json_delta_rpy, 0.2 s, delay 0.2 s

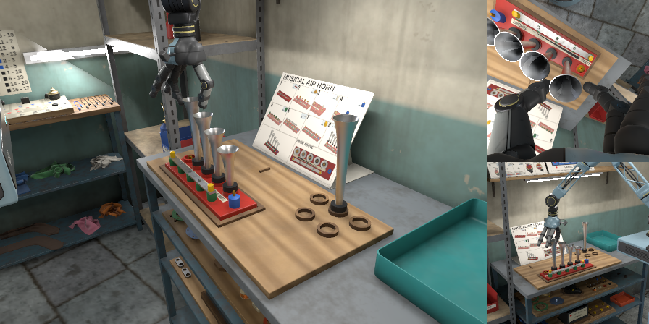R 628 359 258, 0 -1 -100, -41 91 0, 58, tips 0 -42 176, 30 124 157, 0 40 178, -30 124 157. Base. Camera 210 -593 523, 48 77 -42, 84 -54 -4

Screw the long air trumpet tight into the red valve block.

{"arm": {"position": {"x": -0.2, "y": -0.2, "z": 0.6}, "rotation": {"roll": 0.0, "pitch": 0.0, "yaw": -0.8}, "grip": 0.32, "thumb": {"thumb_x": 0.0, "thumb_y": 0.3, "thumb_z": 0.0}, "middle": {"middle_x": 0.0, "middle_y": -1.6, "middle_z": 0.0}}}
